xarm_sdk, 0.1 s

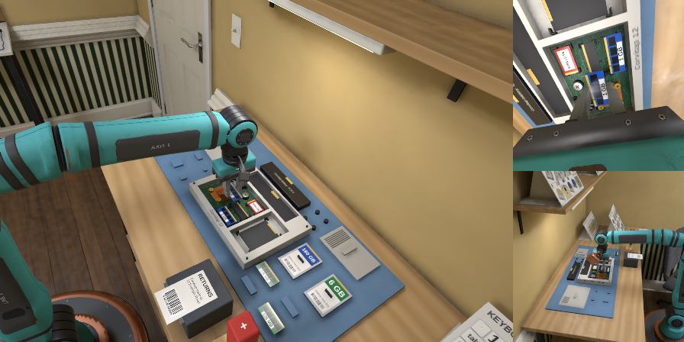R 611 -187 81, 1 1 -100, -96 29 0, 29. Base. Camera 134 -617 743, 60 44 -67, 65 -75 8
arm.set_servo_cartesian([611.3, -187.2, 80.8, -179.9, 0.8, -107.1])
arm.set_gripper_position(223)
base.move(0.0, 0.0, 0.0)

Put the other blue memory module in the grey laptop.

arm.set_servo_cartesian([601.1, -226.5, 68.4, -180.1, -0.2, -106.0])
arm.set_gripper_position(162)
